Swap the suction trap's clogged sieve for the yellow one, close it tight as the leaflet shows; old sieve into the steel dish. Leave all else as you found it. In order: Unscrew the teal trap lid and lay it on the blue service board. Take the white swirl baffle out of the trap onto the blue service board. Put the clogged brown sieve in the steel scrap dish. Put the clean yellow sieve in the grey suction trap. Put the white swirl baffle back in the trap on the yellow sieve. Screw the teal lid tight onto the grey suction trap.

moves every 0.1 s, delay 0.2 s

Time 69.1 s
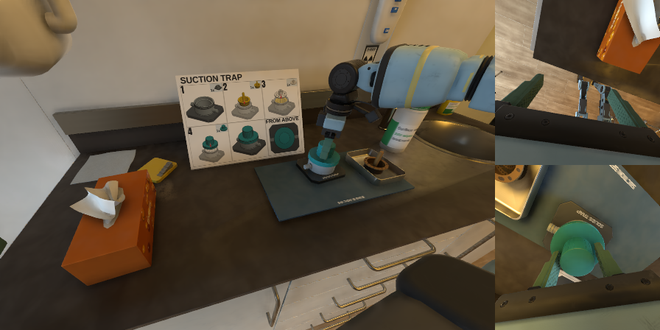C538 R561582375500600500457500410048e606518313 L413554277500600500592500540110e371522216

R500500500500546500500
R500500500500551500500
R500500500499553500500
R500500500499553500500
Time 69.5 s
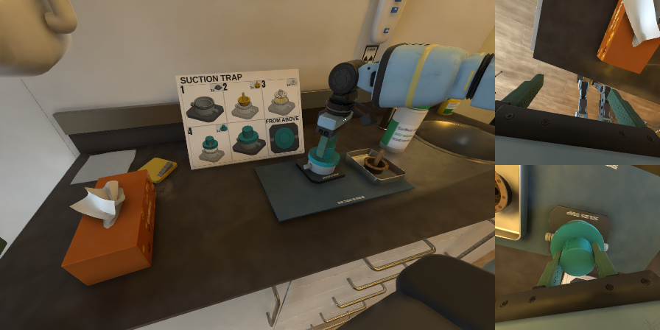C538 R561582375500600500422500437047e605516313 L413554277500600500592500540110e371522216

R500500500499553500500
R500500500500553500500e498497500
R500500500500553501500
R500500500500553501500
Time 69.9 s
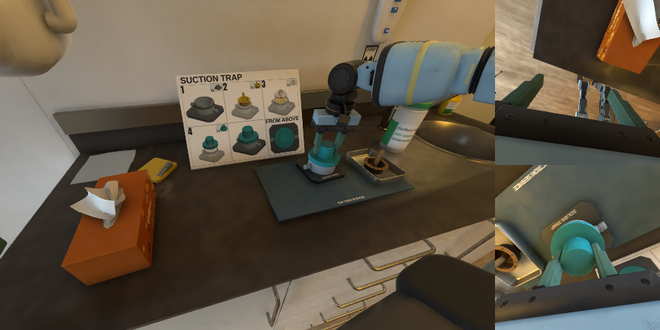C538 R561582375500600500401500512047e603513313 L413554277500600500592500540110e371522216

R499500500500552501500
R499500500500546501500
R499500500500539501500
R499500500500534501500
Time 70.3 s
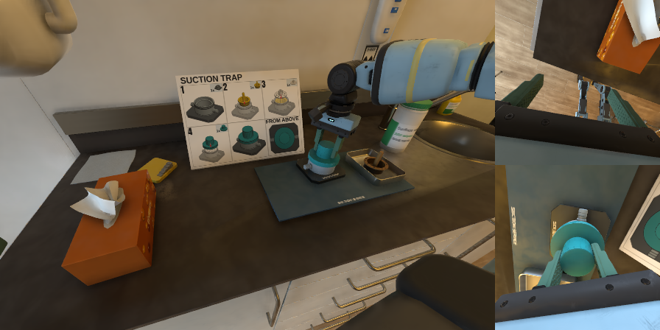C538 R561583375501600500439500579047e602511313 L413554277500600500592500540110e371522216

R499500500500530501500
R500500501500526501500
R500500501500522500500
R500500500501514500500
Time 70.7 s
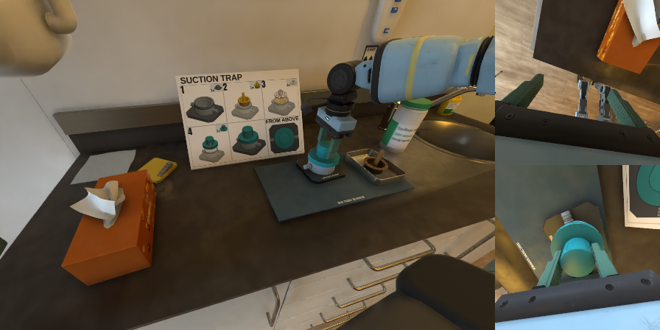C538 R561583375500600500489500599048e600509312 L413554277500600500592500540110e371522216

hold
hold
hold
R501500501500503500519
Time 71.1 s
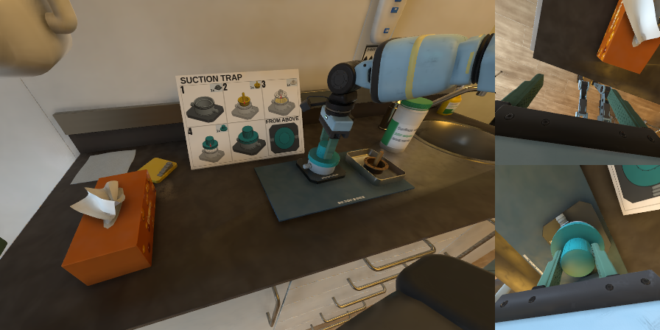C538 R561583375500600500503500600047e600508312 L413554277500600500592500540110e371522216

hold
R500500500
hold
R500490500
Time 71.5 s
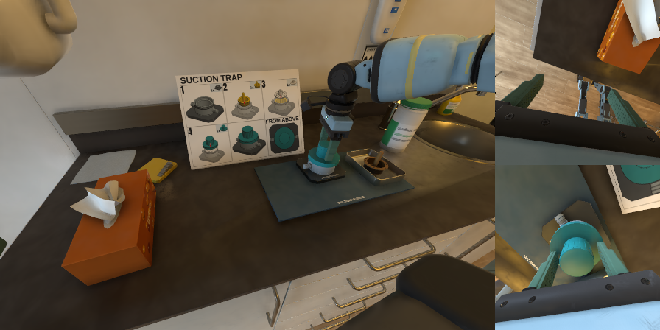C538 R561583375500600500505500600066e600508312 L413554277500600500592500540110e371522216

R500474500
R502464491500500500508
R507465477
R513472465500500500511
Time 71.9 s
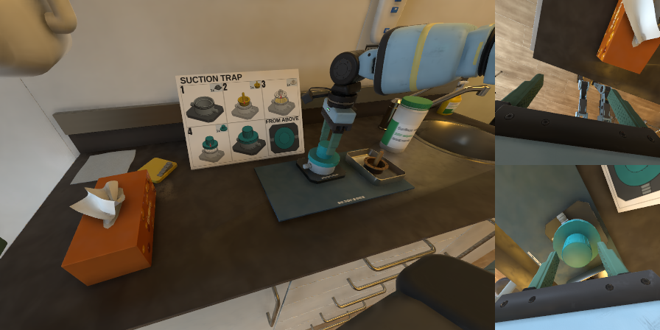C538 R561575375500600500506500600067e600506311 L413554277500600500592500540110e371522216

R515480459
R514488461500500499506
R510492468
R506495479
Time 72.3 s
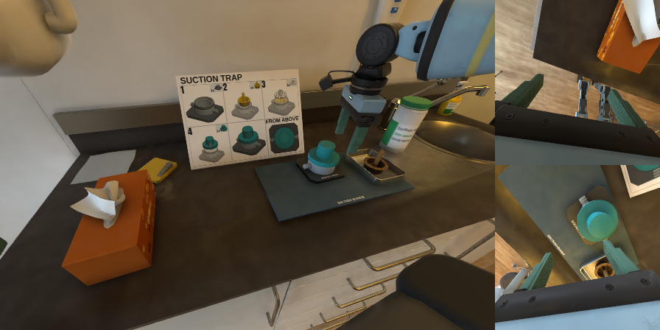C538 R567564358500600501506499600090e614502298 L413554277500600500592500540110e371522216

R503498491
hold
R500501500
hold
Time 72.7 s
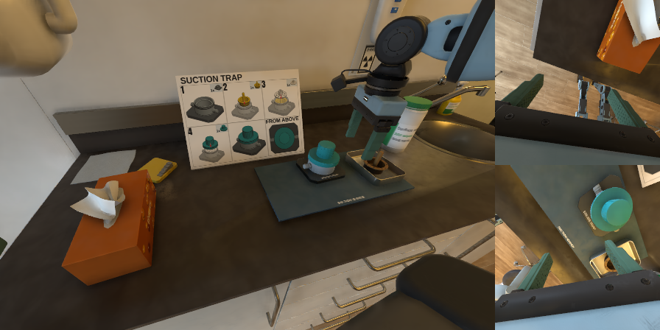C538 R569562353500600501506499600090e618502294 L413554277500600500592500540110e371522216

hold
hold
hold
hold
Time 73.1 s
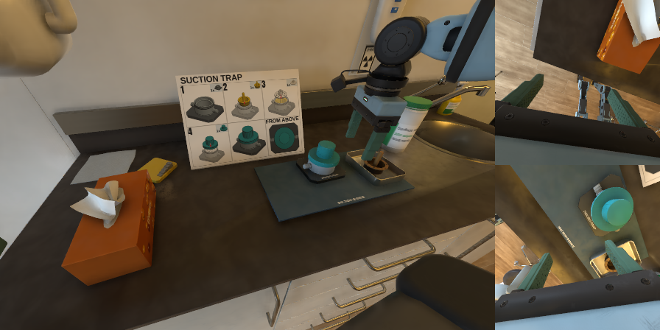C538 R569563352500600500506500600090e618502294 L413554277500600500592500540110e371522216

hold
hold
hold
hold
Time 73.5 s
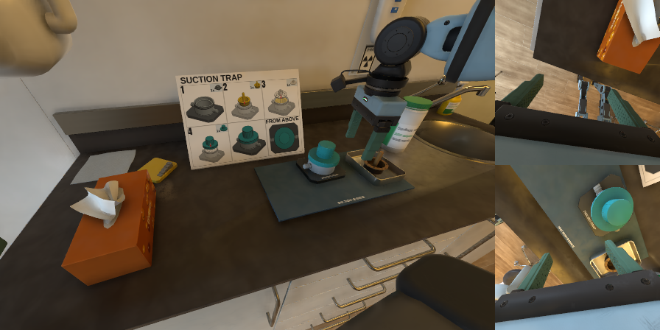C538 R569563352500600500506500600090e618502294 L413554277500600500592500540110e371522216

done
